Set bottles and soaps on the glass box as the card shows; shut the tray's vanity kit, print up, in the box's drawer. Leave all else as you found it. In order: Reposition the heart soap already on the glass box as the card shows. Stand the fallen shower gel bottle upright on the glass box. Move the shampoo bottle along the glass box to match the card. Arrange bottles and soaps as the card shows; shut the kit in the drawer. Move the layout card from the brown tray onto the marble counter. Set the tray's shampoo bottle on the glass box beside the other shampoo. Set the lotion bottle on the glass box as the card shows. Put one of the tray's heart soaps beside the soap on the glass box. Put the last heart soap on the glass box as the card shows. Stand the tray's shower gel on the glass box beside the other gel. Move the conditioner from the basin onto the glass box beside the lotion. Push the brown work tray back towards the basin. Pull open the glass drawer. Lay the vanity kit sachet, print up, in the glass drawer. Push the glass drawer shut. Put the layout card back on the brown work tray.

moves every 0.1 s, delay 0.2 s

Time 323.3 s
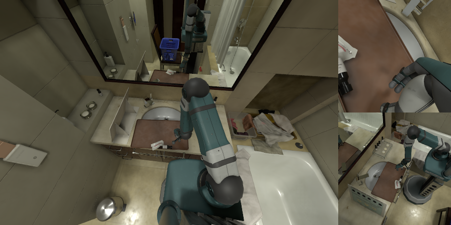C555 R517722338510598482466521592032t515523624i521570626m504571625e524577327 E508555

hold
hold
hold
hold
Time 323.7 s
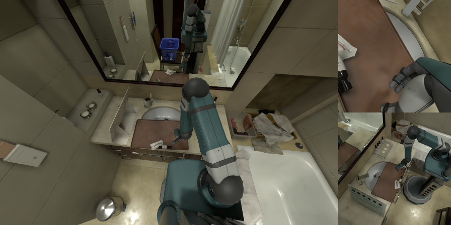C555 R517722338510598482466521592032t515523624i521570626m504571625e524577327 E508555

hold
hold
hold
hold
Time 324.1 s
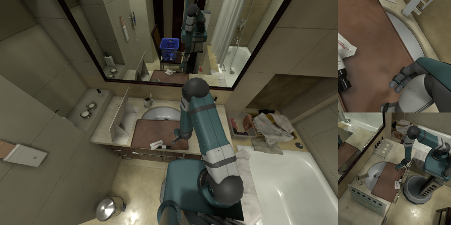C555 R517722338510598482466521592032t515523624i521570626m504571625e524577327 E508555

hold
hold
hold
hold
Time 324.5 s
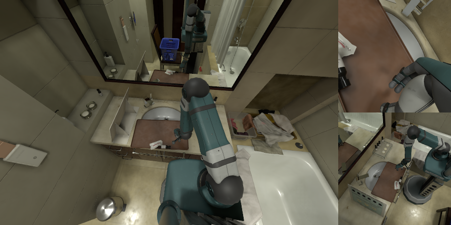C555 R517722338510598482466521592032t515523624i521570626m504571625e524577327 E508555

hold
hold
hold
hold
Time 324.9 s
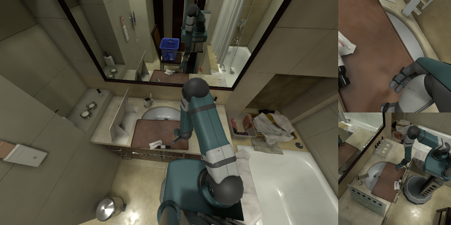C555 R517722338510598482466521592032t515523624i521570626m504571625e524577327 E508555

hold
hold
hold
hold
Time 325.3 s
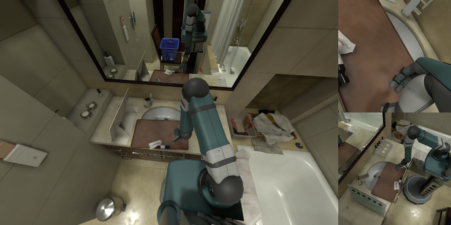C555 R517722338510598482466521592032t515523624i521570626m504571625e524577327 E508555

hold
hold
hold
hold
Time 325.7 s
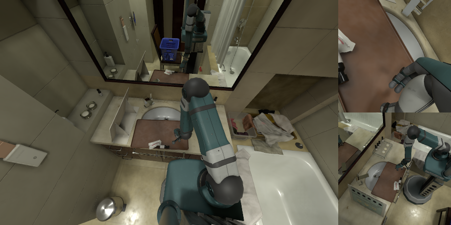C555 R517722338510598482466521592032t515523624i521570626m504571625e524577327 E508555

hold
hold
hold
hold
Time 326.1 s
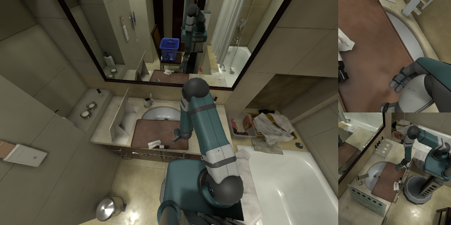C555 R517722338510598482466521592032t515523624i521570626m504571625e524577327 E508555

hold
hold
hold
hold
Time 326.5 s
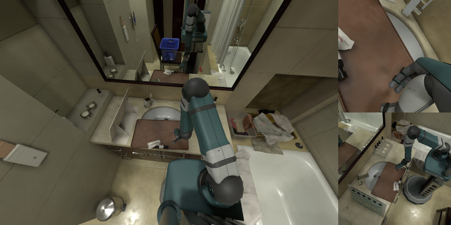C555 R517722338510598482466521592032t515523624i521570626m504571625e524577327 E508555

hold
hold
hold
hold
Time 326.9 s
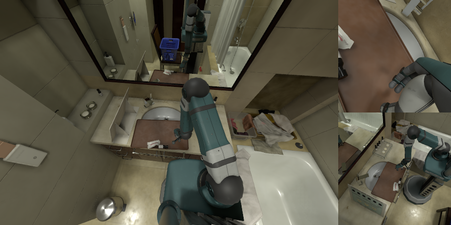C555 R517722338510598482466521592032t515523624i521570626m504571625e524577327 E508555

hold
hold
hold
hold
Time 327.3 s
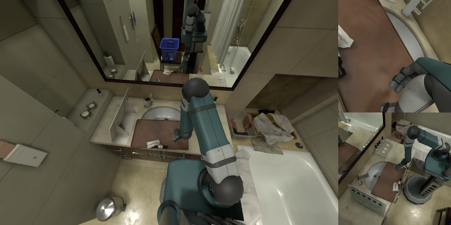C555 R517722338510598482466521592032t515523624i521570626m504571625e524577327 E508555

hold
hold
hold
hold
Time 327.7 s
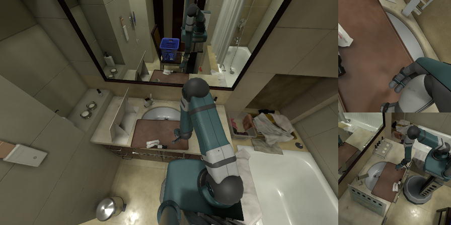C555 R517722338510598482466521592032t515523624i521570626m504571625e524577327 E508555

hold
hold
hold
hold
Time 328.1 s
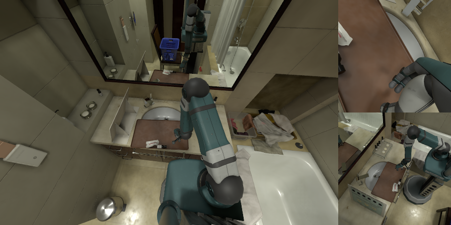C555 R517722338510598482466521592032t515523624i521570626m504571625e524577327 E508555

hold
hold
hold
hold
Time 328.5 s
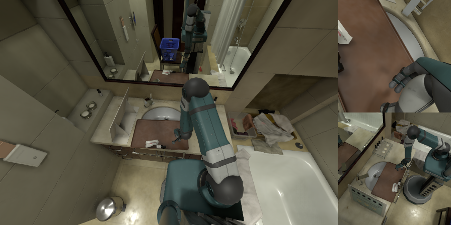C555 R517722338510598482466521592032t515523624i521570626m504571625e524577327 E508555

hold
hold
hold
hold
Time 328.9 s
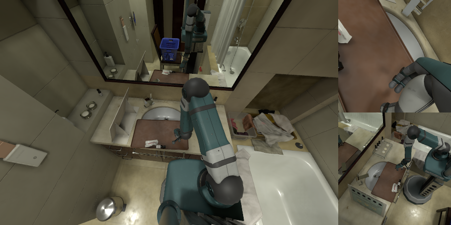C555 R517722338510598482466521592032t515523624i521570626m504571625e524577327 E508555

hold
hold
hold
hold
